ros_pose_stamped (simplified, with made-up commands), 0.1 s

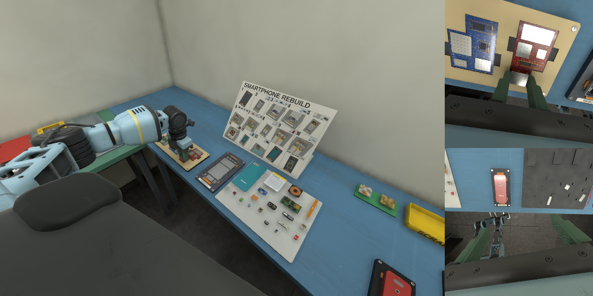R 335 -384 1141, 0 0 -100, 0 -100 0, 110. L 519 439 849, 0 0 -100, -25 -97 0, 29. Base. Head 29 43. Camera 154 40 1380, 64 35 -68, 48 -88 0
right_pose: {position: {x: 0.3349, y: -0.3840, z: 1.1415}, orientation: {x: 1.000, y: 0.000, z: 0.001, w: 0.002}}
right_gripper: {position: 0.1100}
left_pose: {position: {x: 0.5190, y: 0.4395, z: 0.8489}, orientation: {x: -0.992, y: 0.124, z: 0.001, w: 0.001}}
left_gripper: {position: 0.0295}
base: {forward: 0.0000, left: 0.0000, turn_left: 0.000}
head: {pan: 0.499, tilt: 0.751}

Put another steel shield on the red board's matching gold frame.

right_pose: {position: {x: 0.3348, y: -0.3840, z: 1.1414}, orientation: {x: 1.000, y: 0.000, z: 0.001, w: 0.002}}
left_pose: {position: {x: 0.5195, y: 0.4386, z: 0.8449}, orientation: {x: -0.992, y: 0.124, z: 0.001, w: 0.001}}
left_gripper: {position: 0.0256}
base: {forward: 0.0000, left: -0.0001, turn_left: 0.000}
